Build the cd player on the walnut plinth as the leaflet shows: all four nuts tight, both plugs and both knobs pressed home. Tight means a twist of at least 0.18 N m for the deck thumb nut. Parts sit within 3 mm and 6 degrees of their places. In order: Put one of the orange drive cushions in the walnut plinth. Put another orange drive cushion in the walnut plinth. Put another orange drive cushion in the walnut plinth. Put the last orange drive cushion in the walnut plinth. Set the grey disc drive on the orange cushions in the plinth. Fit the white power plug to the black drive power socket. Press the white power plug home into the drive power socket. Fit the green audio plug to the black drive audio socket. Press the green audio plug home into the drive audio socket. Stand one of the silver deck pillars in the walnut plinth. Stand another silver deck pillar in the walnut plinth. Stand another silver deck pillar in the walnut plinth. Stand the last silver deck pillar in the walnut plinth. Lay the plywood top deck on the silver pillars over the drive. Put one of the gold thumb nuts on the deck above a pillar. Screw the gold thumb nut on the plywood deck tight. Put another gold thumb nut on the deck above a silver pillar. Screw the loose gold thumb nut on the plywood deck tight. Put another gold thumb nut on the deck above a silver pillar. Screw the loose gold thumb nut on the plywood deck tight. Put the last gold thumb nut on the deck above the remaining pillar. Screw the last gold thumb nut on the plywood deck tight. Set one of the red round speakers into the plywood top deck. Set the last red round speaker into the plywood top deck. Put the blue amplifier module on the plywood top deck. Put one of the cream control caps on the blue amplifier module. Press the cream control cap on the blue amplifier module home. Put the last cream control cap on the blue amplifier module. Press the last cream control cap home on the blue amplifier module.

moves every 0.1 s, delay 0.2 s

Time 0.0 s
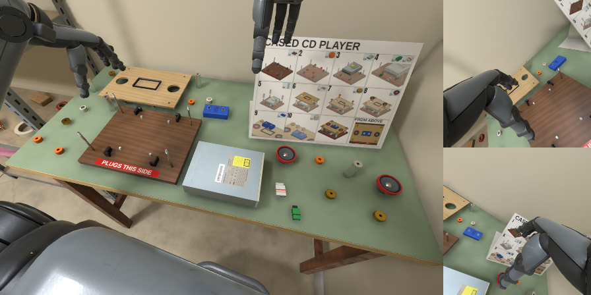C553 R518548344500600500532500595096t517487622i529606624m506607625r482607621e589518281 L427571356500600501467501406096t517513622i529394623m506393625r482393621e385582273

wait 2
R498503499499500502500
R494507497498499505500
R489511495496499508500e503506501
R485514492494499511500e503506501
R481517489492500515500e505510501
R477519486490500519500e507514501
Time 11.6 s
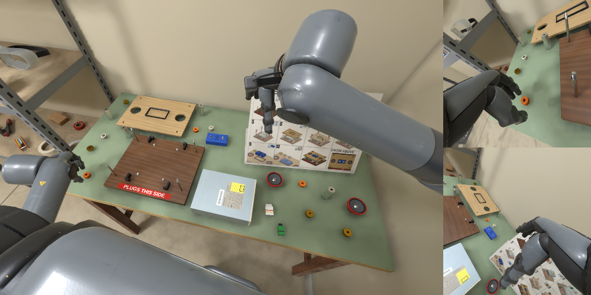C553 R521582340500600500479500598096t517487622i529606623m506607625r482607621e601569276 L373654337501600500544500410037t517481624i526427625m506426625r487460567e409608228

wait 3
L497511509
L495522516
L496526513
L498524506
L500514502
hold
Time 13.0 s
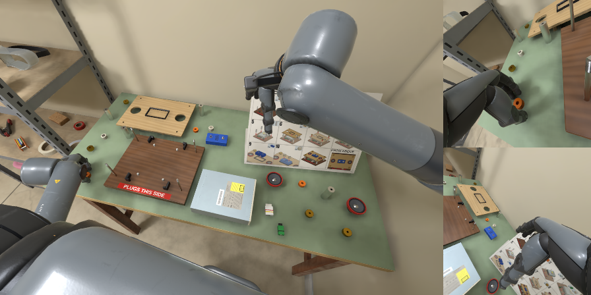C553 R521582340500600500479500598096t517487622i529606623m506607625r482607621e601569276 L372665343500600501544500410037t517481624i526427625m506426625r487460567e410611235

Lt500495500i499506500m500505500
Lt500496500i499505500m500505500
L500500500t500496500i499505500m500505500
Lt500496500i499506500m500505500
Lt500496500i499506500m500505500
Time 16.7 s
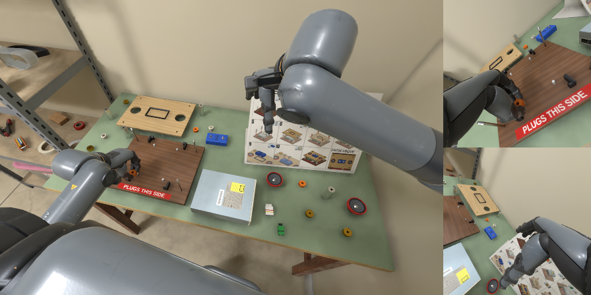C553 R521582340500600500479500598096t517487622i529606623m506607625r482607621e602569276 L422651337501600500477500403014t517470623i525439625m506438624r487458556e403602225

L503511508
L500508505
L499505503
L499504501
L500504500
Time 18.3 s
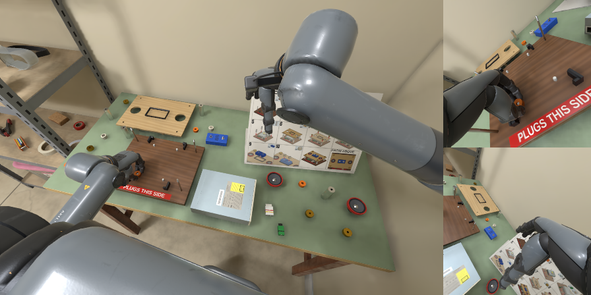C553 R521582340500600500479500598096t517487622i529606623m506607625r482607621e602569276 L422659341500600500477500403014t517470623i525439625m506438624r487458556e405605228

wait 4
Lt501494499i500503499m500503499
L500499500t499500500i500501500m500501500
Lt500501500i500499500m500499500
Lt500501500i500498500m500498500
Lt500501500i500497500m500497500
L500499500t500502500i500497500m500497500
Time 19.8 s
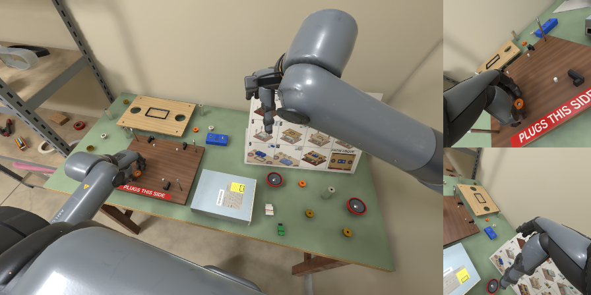C553 R521582340500600500479500598096t517487622i529606623m506607625r482607621e602569276 L422658341500600500477500403034t517479624i526428625m506428625r487459560e405605229

L470483533500488503500
L461490532500488503500r500500502
L455495527501491504500
L452501515501495504500
L449505505500498504500
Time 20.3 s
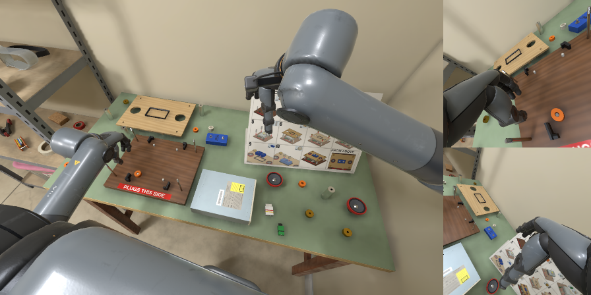C553 R521582340500600500479500598096t517487622i529606623m506607625r482607621e601569276 L407648355497600500495500400037t517480624i526427625m506427625r487460566e402606240

L448508497500500504500
L448509493500500504500
L448508490500498504500
L449505489500496503500
L449503489500493503500
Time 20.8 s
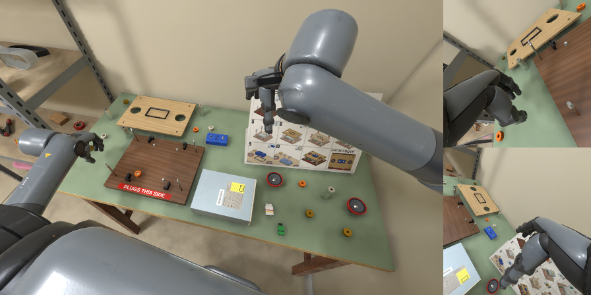C553 R521582340500600500479500598096t517487622i529606623m506607625r482607621e602569276 L379651356490599500499500400037t517480624i526427625m506427625r487460567e396602243

L449502489500492503500
L455501490500492502500
L464501492500492502500
L480501496
L493500499
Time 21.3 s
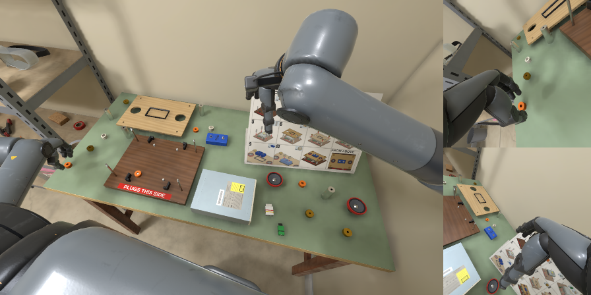C553 R521582340500600500479500598096t517487622i529606623m506607625r482607621e602569276 L353653350486599498512500401037t517480624i526427625m506427625r487460567e393598243

hold
L501499500
hold
hold
L499512508
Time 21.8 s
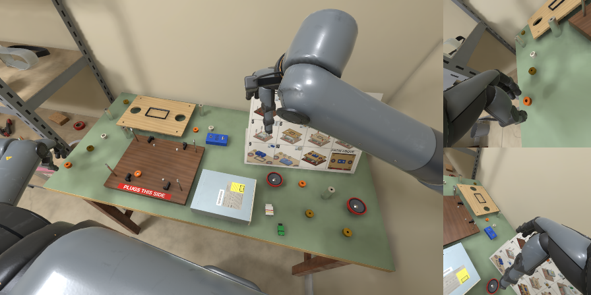C553 R521582340500600500479500598096t517487622i529606623m506607625r482607621e601569276 L349653349485599498514500401037t517480624i526427625m506427625r487460567e392597244

L499523515
L499526513
L500523506
L500514501
hold
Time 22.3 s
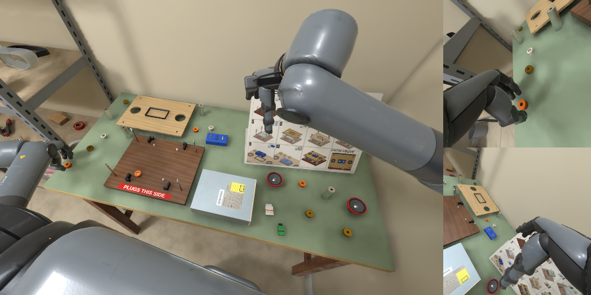C553 R521582340500600500479500598096t517487622i529606623m506607625r482607621e602569276 L349662354485599497514500401037t517480624i526427625m506427625r487460567e394600249

Li500499500
hold
Lt500497500i500503500m500503500
L500500499t500495500i500505500m500505500
L500499497t500495500m500505500
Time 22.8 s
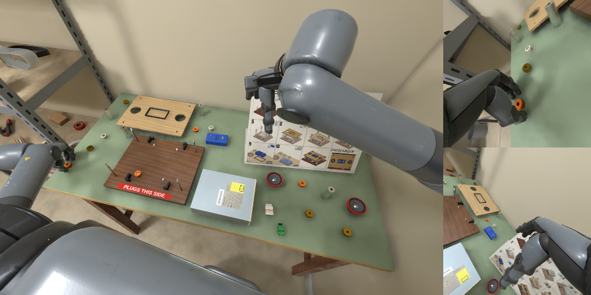C553 R521582340500600500479500598096t517487622i529606623m506607625r482607621e601569276 L349664354485599498514500401037t517480624i526427624m506427625r487460567e394601251

Lt500495500i500505500m500505500
Lt500496500i500505500m500505500
Lt500496500i500505500m500505500
Lt500496500i500505500m500506500
Lt500496500i500505500m500506500
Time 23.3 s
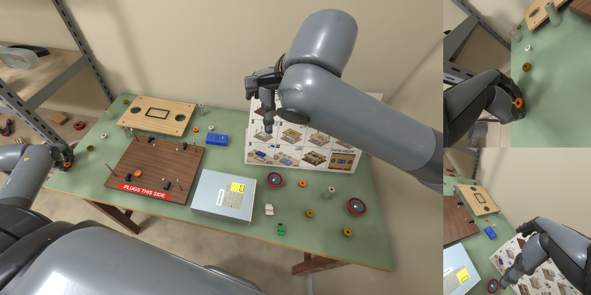C553 R521582340500600500479500598096t517487622i529606623m506607625r482607621e602569276 L349664353485599498514500401022t517473624i525434625m506434625r487460567e394601250

Lt500501500i500505500m500501500
L500500500i500505500
Lt500497499i500501500m500503499
Lt501490498i500502499m500505498r500500499
Lt501486497i500503499m500507498r500500497
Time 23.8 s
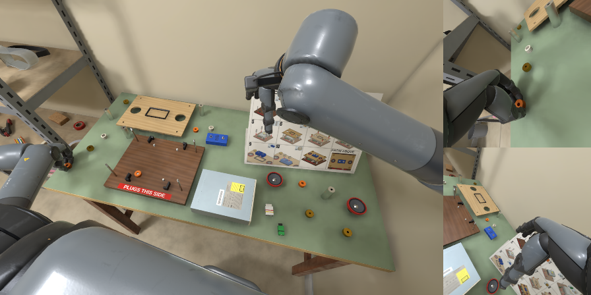C553 R521582340500600500479500598096t517487622i529606623m506607625r482607621e602569276 L349664353485599498514500401018t517473624i525440625m506437625r487460567e394601250

Lt501489498i500503499m500505499
Li500504499m500506498r500500497
L501499500t501490497r500500497
L508489502500502500500i500505498r500500497
L518480503500505500500t501489497r500500497
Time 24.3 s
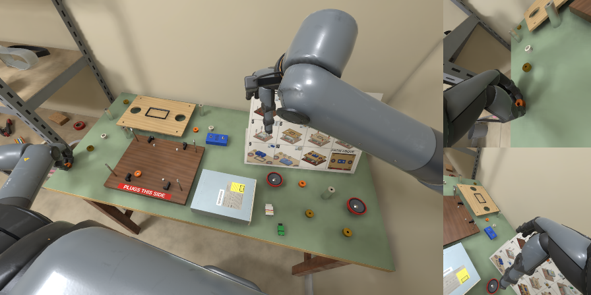C553 R521582340500600500479500598096t517487622i529606623m506607625r482607621e602569276 L349664353485599498514500401015t517470624i525439625m506439625r487460563e394601250

L533481504500510500500m500507497r500500497
L547487505500515499500
L553490504500518499500t501488497r500499497
L553490504500519500500t501487496i500506498
L553489504500519500500m500508496
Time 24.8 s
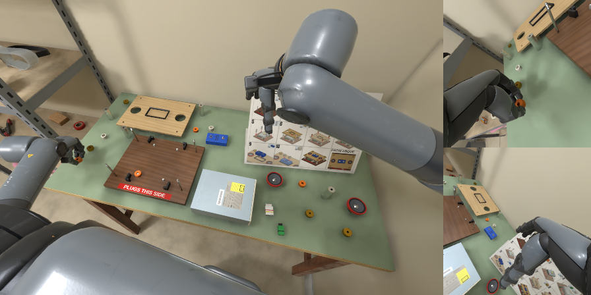C553 R521582340500600500479500598096t517487622i529606623m506607625r482607621e601569276 L365656356485599501496500400014t517470623i525440624m506439625r487459559e393599246

L553490504500518499500r500499499
L553491507500516499500
L554493511500514499500
L553495515500512499500
L552497517500510499500
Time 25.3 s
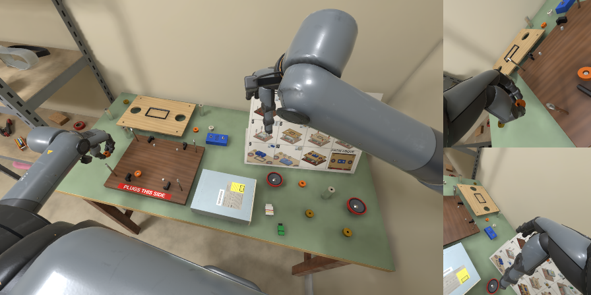C553 R521581340500600500479500598096t517487622i529606623m506607625r482607621e602569276 L394651359485599506464500407014t517470623i525440624m506439625r487458557e392597245

L551499519500508500500
L550501520500507500500
L544502519500505500500
L534502516500504500500
L519501509
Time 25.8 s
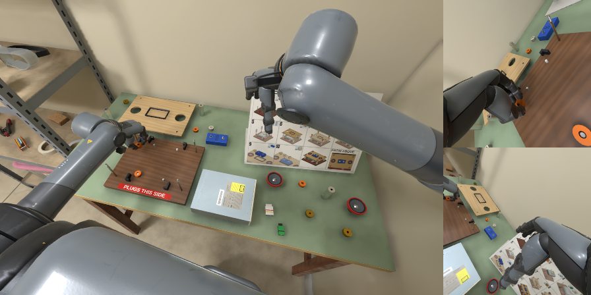C553 R521582340500600500479500598096t517487622i529606623m506607625r482607621e602569276 L422650369486599508449500414014t517470623i525440624m506439625r486458557e395601256

L507500503500501499500
L501500500
hold
hold
hold
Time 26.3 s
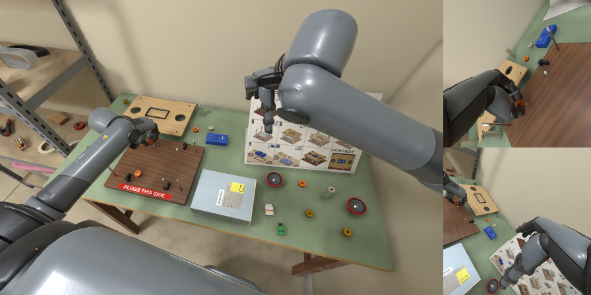C553 R521582340500600500479500598096t517487622i529606623m506607625r482607621e602569276 L429651372487599508447500415014t517470623i525440624m506439625r486458557e398604263

L503507501501500500500
L506513502502500500500
L504512503
L501507503
L500505503
L499505503
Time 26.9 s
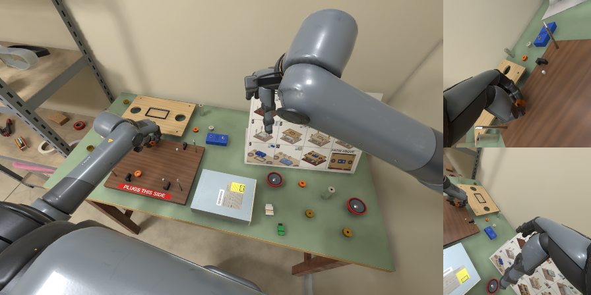C553 R521582340500600500479500598096t517487622i529606623m506607625r482607621e602569276 L430655373487599510447501415014t517470623i525440624m506439625r486458557e400605263

L500504502
L500503500
hold
hold
hold
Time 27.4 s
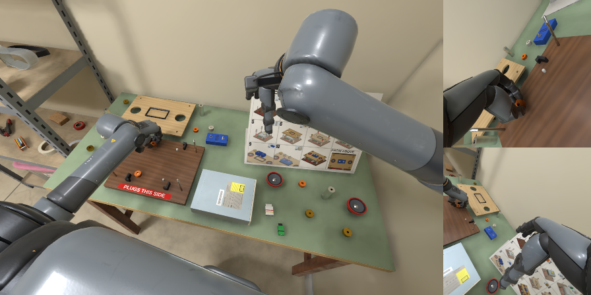C553 R521582340500600500479500598096t517487622i529606623m506607625r482607621e602569276 L430657375487599510447501415014t517470623i525440624m506439624r486458557e400606264

hold
L500503499
L500506499
L500505499
hold
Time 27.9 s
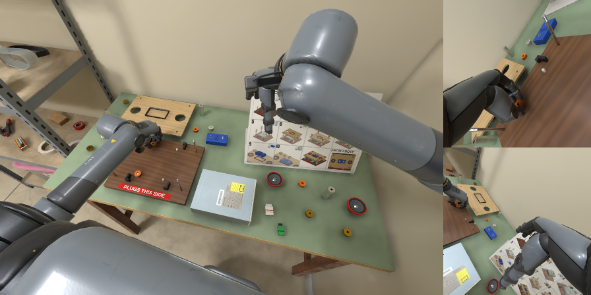C553 R521582340500600500479500598096t517487622i529606623m506607625r482607621e602569276 L430657374487599510447501415014t517470623i525440624m506439624r486458557e400606264

hold
Lt500494499i500503500m500504499
L500500499t500501500i500501500m500501500
Li500499500m500499500
Lt500502500i500498500m500499500
L500500499t500502500i500498500m500498500
Lt500503500i500497500m500498500
L500499500t500508500i501489499m500490499r500501504
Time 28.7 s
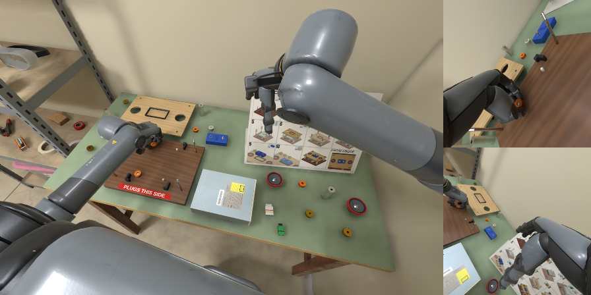C553 R521582340500600500479500598096t517487622i529606623m506607625r482607621e602569276 L430658374487599510447501415018t517472623i525438625m506437625r486458557e401606264

L501497501i501487500m500488499r500501505
L505488504500501499500t500505500i501491500m500492499r500500506
L512480508499502499500i500497500r500501506
L526485517498503497500m500501500r500501505
L539494525497503496500
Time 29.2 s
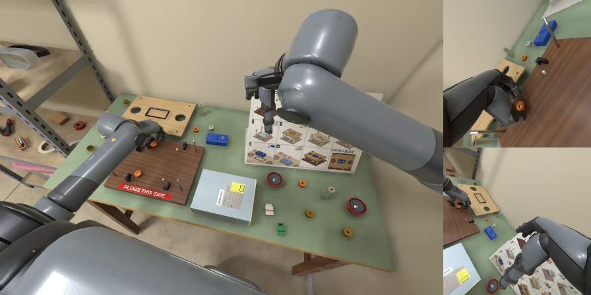C553 R521582340500600500479500598096t517487622i529606623m506607625r482607621e602569276 L432655375488599510446502416037t517480623i526426625m506425624r487458562e400606264

L544498529496499495500
L544498529495495494500r500500501
L544499528496492495500
L543501526498491496500
L539502522499491497500
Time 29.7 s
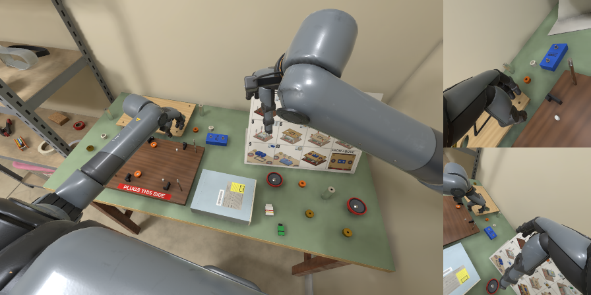C553 R521582340500600500479500598096t517487622i529606623m506607625r482607621e601569276 L453652389496600502448500414037t517480623i526426624m506427624r487460566e410608281

L531503518499493498500
L517502510500496499500
L505501503
hold
hold
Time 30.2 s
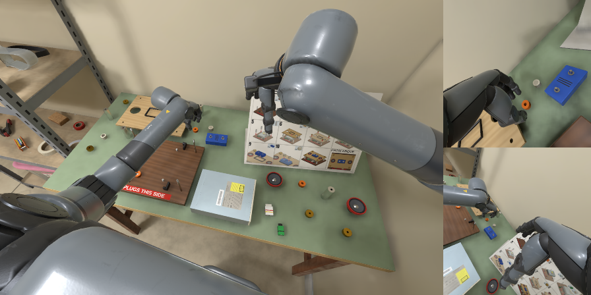C553 R521582340500600500479500598096t517487622i529606623m506607625r482607621e601569276 L468653398500600499459500409037t517480623i526426624m506427624r487460567e424609293

hold
hold
L502512504
L503523507
L503526505
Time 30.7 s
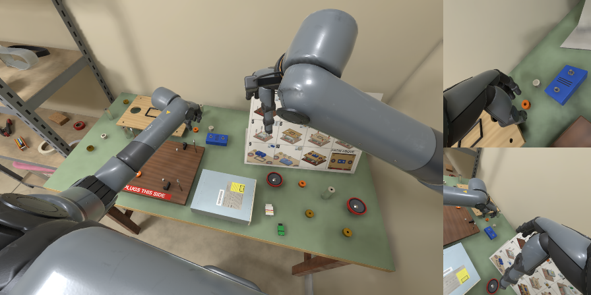C553 R521582340500600500479500598096t517487622i529606623m506607625r482607621e601569276 L468654399500600500459500409037t517480623i526426624m506427624r487460567e424610294

L501522502
L500513500
hold
hold
hold
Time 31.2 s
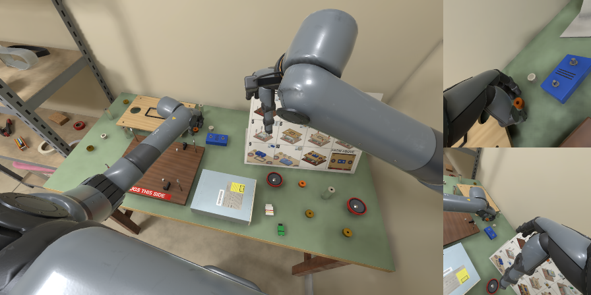C553 R521582340500600500479500598096t517487622i529606623m506607625r482607621e601569276 L469664401501600500459500409037t517480623i526426624m506427624r487460567e428610295

L500502500
L500503500
hold
Li500500501
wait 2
L500501500t500495500i500504500m500504500
L500499501i499505500
L500498501i499506500m500504500
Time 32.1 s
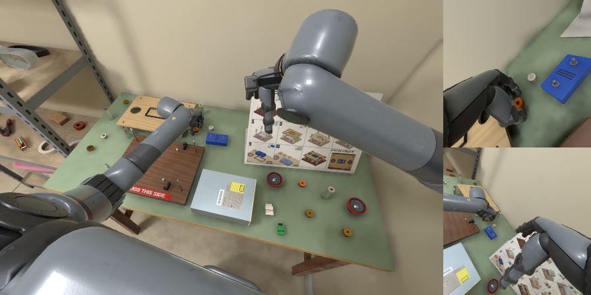C553 R521582340500600500479500598096t517487622i529606623m506607625r482607621e602569276 L469664401501600500459501409036t517480623i526428625m506427624r487460567e428610295

Lt500496500i499506500m500504500
Lt500496500i499506500m500504500
L500500499i499506499m500504500
L500501500t500496500i499506500m500504500
Lt500496500i499505500m500504500
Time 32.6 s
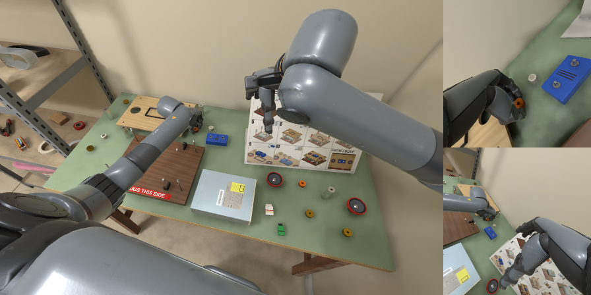C553 R521582340500600500479500598096t517487622i529606623m506607625r482607621e602569276 L469664401501600500459500409023t517474623i525435625m506433624r487460567e428610295

Lt500501500i500499500m500504500
Lm500504500
Lt501495499i500504499m500501500
Lt501488498i499507499m500502499r500500497
Lt501490498m500500499
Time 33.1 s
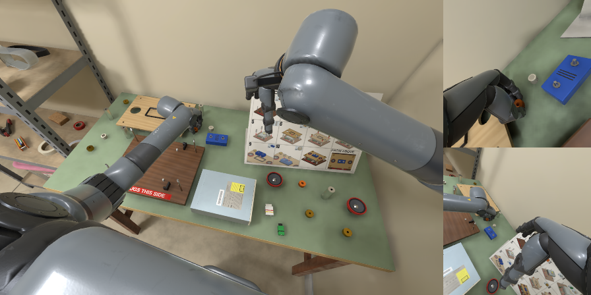C553 R521582340500600500479500598096t517487622i529606623m506607625r482607621e602569276 L469664401500600500459500409018t517473624i525438625m506438625r487460567e429610295

Lt500493498i500504499m500501499r500500497
L500499499t501492498i500505498m500503498r500500497
L499488496500497500500t501491498i500506498r500500497
L498476493500494500500t501490498m500504499r500500497
L496473486500489500500r500500497
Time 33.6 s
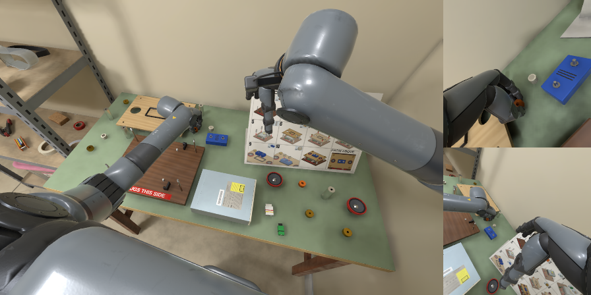C553 R521582340500600500479500598096t517487622i529606623m506607625r482607621e602569276 L469664401501600500459500409015t516470623i525440625m506437624r487460563e428610295

L493477480500484500500t501489497i499507498m500505499
L492481476500482501500t502488497i499508498m500506498r500499497
L491483476500481501500t502487496i499508497
L489486475500481500500
L487489475500482500500r500499499
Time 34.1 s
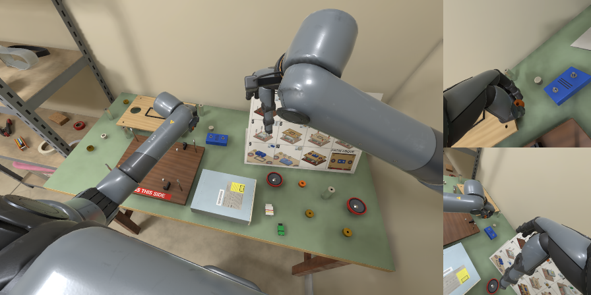C553 R521582340500600500479500598096t517487622i529606623m506607625r482607621e602569276 L467652392500600500481500402014t516470623i525441625m506437624r487459559e426614287

L485493474499482500500
L485496473499482500500
L487500473500481500500
L489504473500482501500
L493509474499483501500
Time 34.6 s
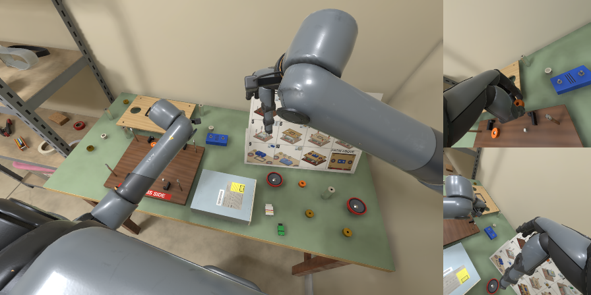C553 R521582340500600500479500598096t517487622i529606623m506607625r482607621e602569276 L459647378501600501515500401014t516470623i525441625m506438624r487458557e426619273

L498511477499485500500
L500508486500491500500
hold
L500501500499499500500
hold
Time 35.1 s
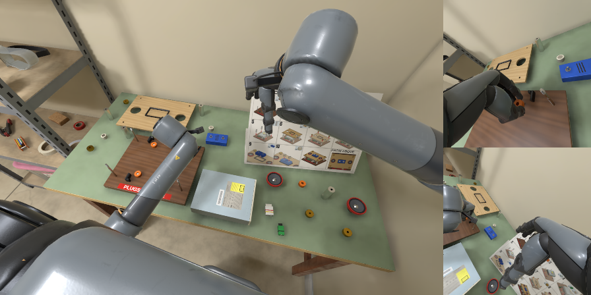C553 R521582340500600500479500598096t517487622i529606623m506607625r482607621e601569276 L456650366501600501542501409014t516470623i525441625m506438624r487458557e430622263

hold
hold
L499508505502500500500
L497515511503500500500
L496513509
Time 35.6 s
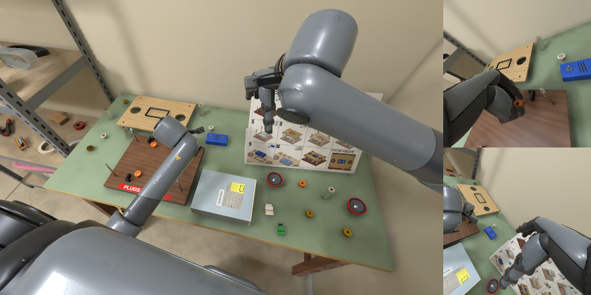C553 R521582340500600500479500598096t517487622i529606623m506607625r482607621e602569276 L456651366501600500543500410014t516470623i525441625m506438624r487458557e431622263

L497508504
L498505501
L498504501501500500500
L498503501
L499503500
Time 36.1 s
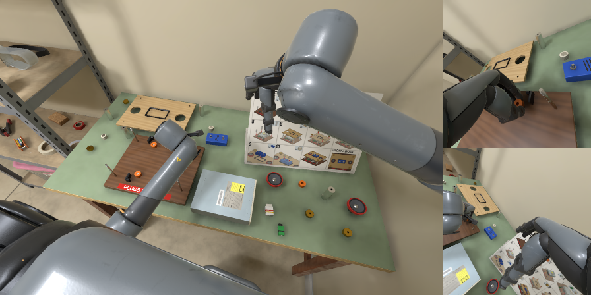C553 R521582340500600500479500598096t517487622i529606623m506607625r482607621e602569276 L455656370501600503543502410014t516470623i525441625m506438624r487458557e431622263

hold
hold
hold
L501503499
L501506499
